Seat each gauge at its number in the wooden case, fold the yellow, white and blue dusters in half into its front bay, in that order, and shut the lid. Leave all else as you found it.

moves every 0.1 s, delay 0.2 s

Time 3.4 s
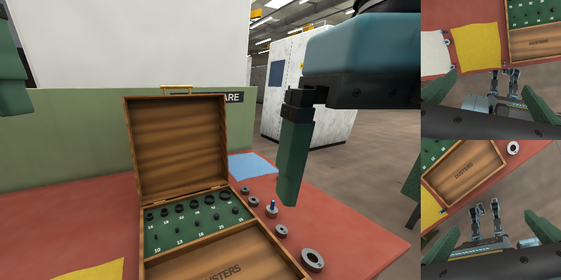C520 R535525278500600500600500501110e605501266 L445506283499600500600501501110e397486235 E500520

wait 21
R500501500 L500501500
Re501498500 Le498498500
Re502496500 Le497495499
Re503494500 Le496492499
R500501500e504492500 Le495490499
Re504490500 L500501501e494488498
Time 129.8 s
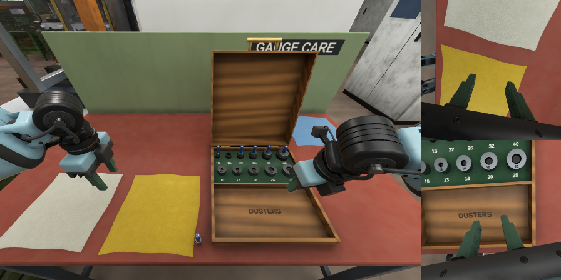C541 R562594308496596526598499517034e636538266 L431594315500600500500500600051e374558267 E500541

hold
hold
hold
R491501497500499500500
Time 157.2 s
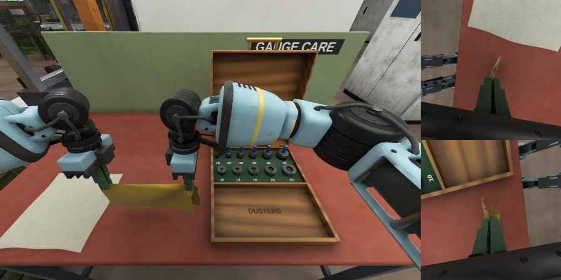C541 R489593307500598482500482402002e565543303 L434592307500599483500517599003e374553269 E500541

hold
R506499496499500500500 L506499496499500500500e501495502
R513497492 L514497492e504491506
R522495489498500500500 L522495489498500500500e507493510
R527494486497500500500 L527494485497500500500
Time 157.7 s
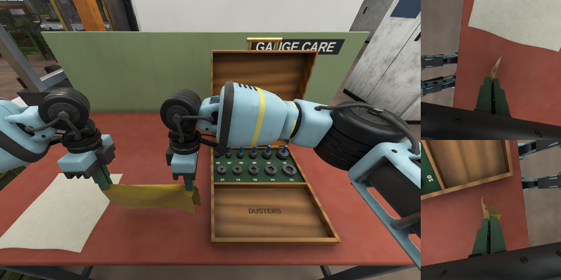C541 R491593306500598482500482402002e568543303 L436592306500598482500518598003e375552270 E500541

R529493484497500500500 L529493484497500500500
R529493484497500500500 L529493484497500500500e515492516
R529493484496500499500 L530493484497500500500e515487516
R529494485496500499500 L530494485497500499500e517490516
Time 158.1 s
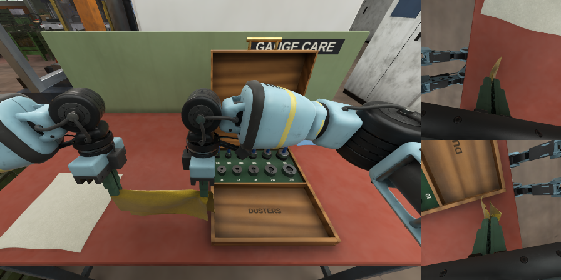C541 R503590300500598479500479402002e581543301 L447589300500598479500521598003e381549277 E500541

R530496486497500500500 L530495486497499499500
R530497487497500500500 L530496486497500500500
R531498487 L531498487498500500500
R531499488498500500500 L532499489498500500500
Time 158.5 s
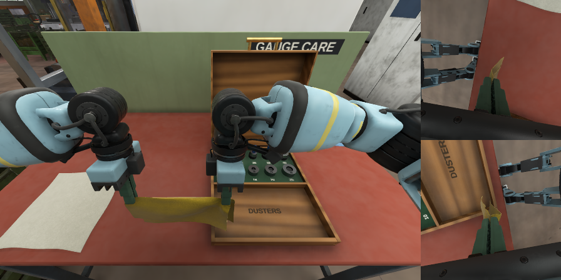C541 R514588294500597475500475403002e590543299 L458587294500597475500525597003e386547282 E500541

R532500489498500500500 L532500489
R532501490498500500500e531499484 L532501490498500500500
R532501490498500499500 L532502490
R532501490498500499500 L532502490498500499500
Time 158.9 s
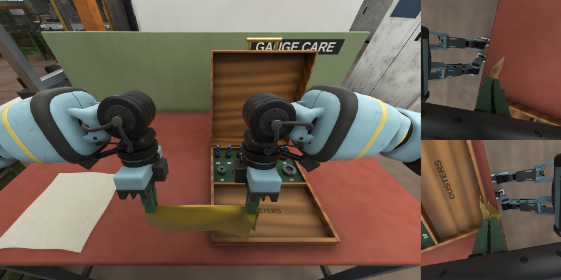C541 R530587288500596472500472404002e607544292 L474586289500596472500528596003e400547292 E500541

R532501490498500500500 L532502491
R532501490498500500500 L532501491498500500500e530497512
R532502490498500500500 L532501491
R532502490 L532501490499500500500
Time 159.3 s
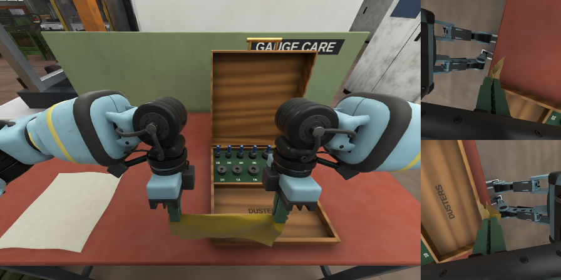C541 R544588284500595469500469405002e620545283 L488587284500595470500530595003e413547298 E500541

R532501490498500499500 L532501490498500499500
R532502491 L532503491
R532505492498500500500 L532505492499500500500
R531508492e521501470 L531508492499500500500
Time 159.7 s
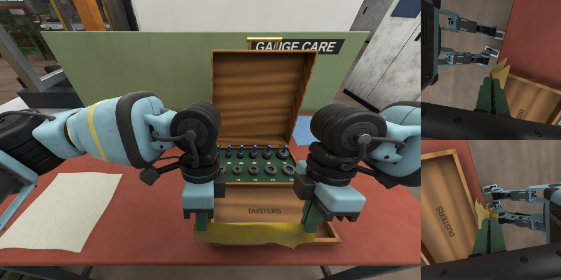C541 R558588280500594467499467406002e632547272 L502588280500594467500533594003e427547301 E500541

R527512493e518501472 L528512494
R523514496 L523515496
R516513498 L516513498
R510510499 L509509499
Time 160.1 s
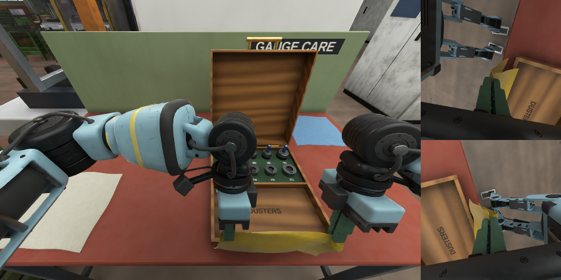C541 R570593277500594466499466406002e640548260 L515592277500594466500534594003e439550302 E500541

R505504499 L504504500
R501501500
hold
L500500500
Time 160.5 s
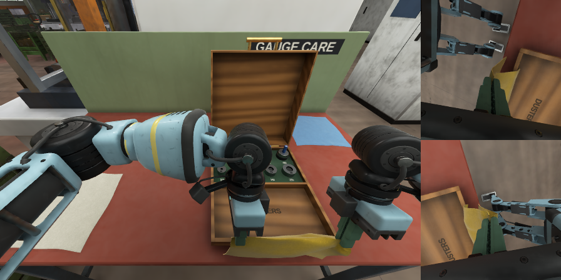C541 R575596276500594466500466406002e641549257 L519595277500594466500534594003e442551302 E500541

hold
hold
hold
hold
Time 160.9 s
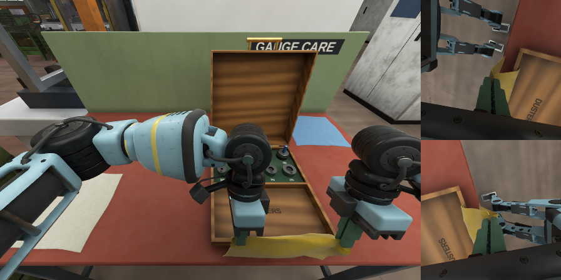C541 R574596276500594466499466406002e641549257 L519595277500594466500534594003e442551302 E500541

hold
hold
hold
hold
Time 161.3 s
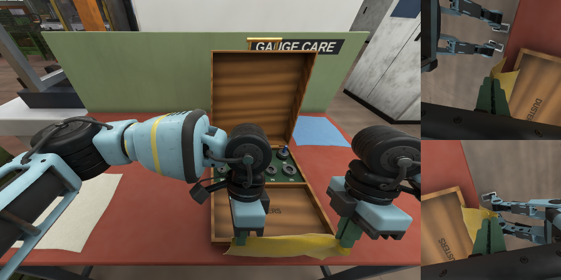C541 R574596276500594466499466406002e641549257 L519595277500594466500534594003e442551302 E500541

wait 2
R500501503 L500502503
R500503507 L500504507
R501505511 L500505512
R501506514 L500506515
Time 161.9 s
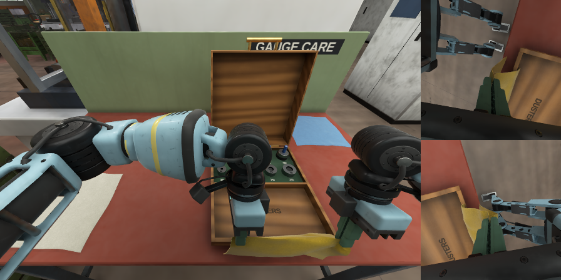C541 R574596277500594466499466406002e641549258 L519596278500594466500534594003e442552302 E500541

R500507515 L500507515
R500507516 L499507515
R500506515 L499507516
R500507515 L500508516
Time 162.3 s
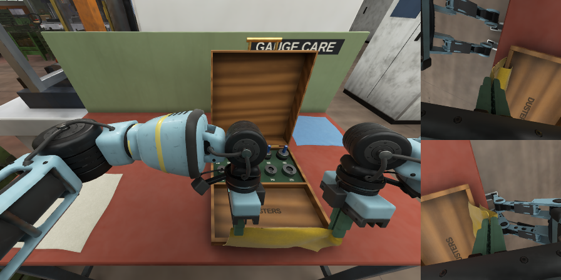C541 R574599283500594466499466406002e639550261 L519599284500594466500534594003e441553302 E500541

R500508515 L500508515
R501508515 L500508515
R501508515 L500508514
R500508514 L500509514
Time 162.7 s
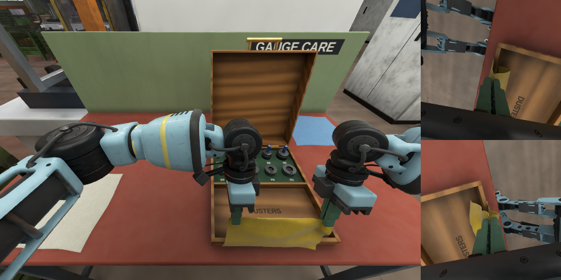C541 R574602289500594466500466406002e637552263 L519601290500594466500534594003e442554302 E500541

R500509513 L500510514
R500510513 L500510514
R500510514e494500508 L500510513
R500510514 L500510513
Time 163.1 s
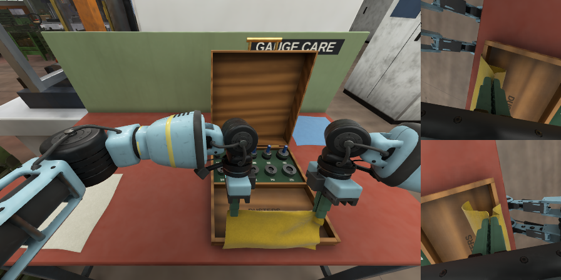C541 R574606296500594466500466406002e635554267 L519606297500594466500534594003e443556302 E500541

R500510514 L500510513
R501511513 L500511513
R501510513 L500510514
R500510513 L500510514
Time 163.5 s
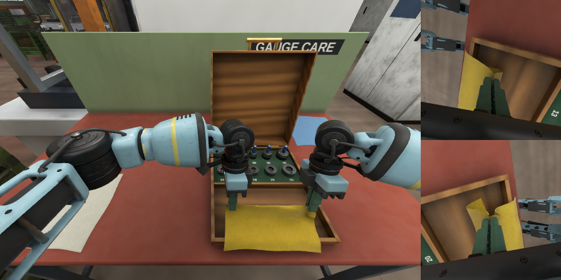C541 R574611303500594466500466406002e632555271 L519611303500594466500534594003e444558301 E500541

R500510513 L500509514
R500510513 L500509514
R501510514 L499509514
R500510514 L499509513
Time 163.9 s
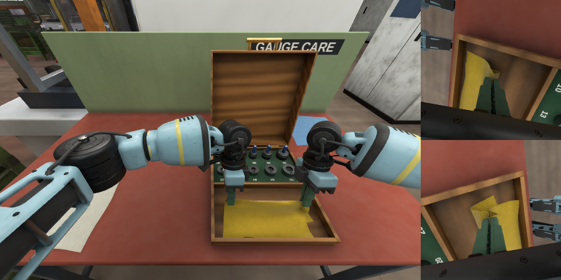C541 R575615308500594466499466406002e629557274 L519615309501594466500534594003e446560301 E500541

R500510513 L500510513
R501511512500499499500 L500511513
R501511510 L500511511501500500500
R500511508 L500511508
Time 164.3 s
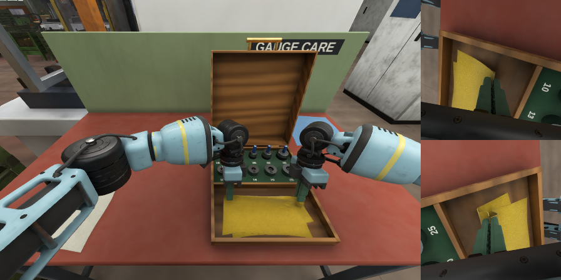C541 R574619314499594466499466406002e627558276 L519618314501594465500535594003e449561301 E500541

R500509506 L500509506
R501506504 L500506504
R501503502
hold
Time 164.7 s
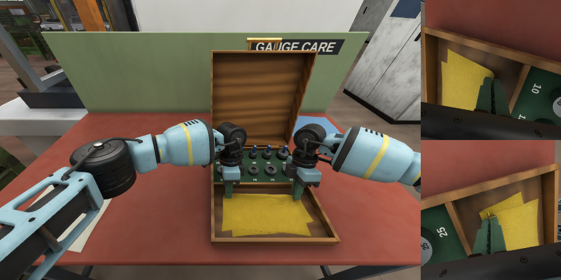C541 R575624318500594466500466406002e624561278 L519623318501594466500534594003e451563300 E500541

L499500500
hold
R500500500
R500500501502500500500
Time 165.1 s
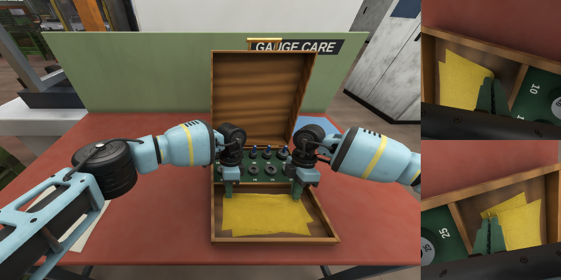C541 R575624318500594466500466406002e624561279 L519624318501594466500534594003e451563300 E500541

R500500502504500500500
R500500502505500500500
R500500503507500500500
R500500503508500500500
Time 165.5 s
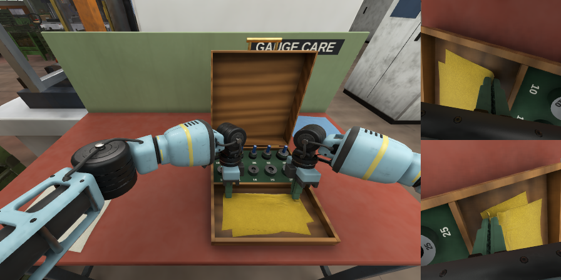C541 R574624318500595469500469405002e625560278 L519624318501594466500534594003e451563300 E500541

R500500503508500500500
R499500504508500500500
R499500504508500500500
R500500504508500500500
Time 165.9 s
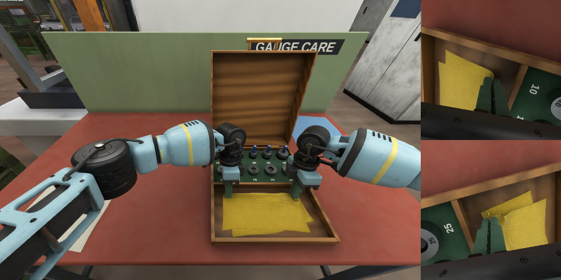C541 R574624320500598481500481402002e628560275 L519624318501594466500534594003e451563300 E500541

R500500504508500500500
R500500504507500499500
R500500504507500499500
R499499503508500500500
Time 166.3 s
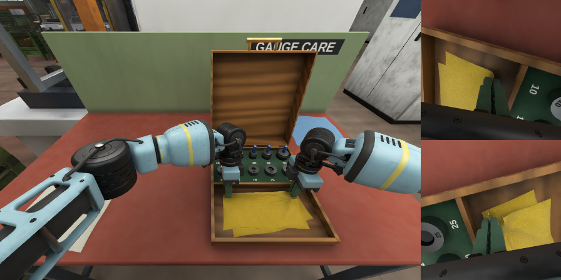C541 R574624321500600491500491400002e629560273 L519624318501594466500534594003e451563300 E500541

R499499503507500501500
R500500502505500500500
R500500502503500500500
R500500501502500500500
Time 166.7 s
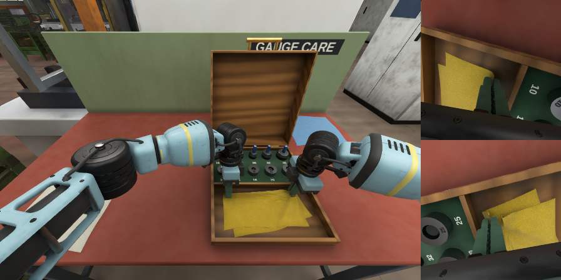C541 R574624323500600503500503400002e631560271 L519624319501594466500534594003e451563300 E500541

hold
hold
R500495496498500500500 L500495498
R500489492495500500500e501492501 L500489495501500500500
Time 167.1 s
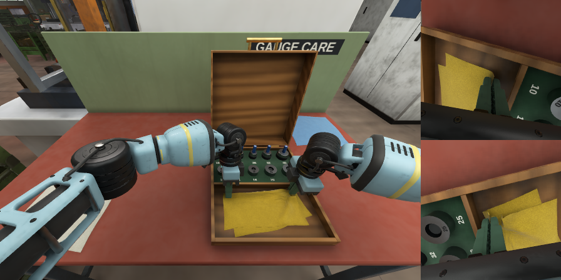C541 R574624323500600505500505400002e632560270 L519624318501594466500534594003e451563300 E500541

R500482487493500500500 L500482491502500500500
R500478483491500500500 L500478488502500500500
R501477482489500500500 L500475488503500500500
R500476482489500500500 L500475488503500500500
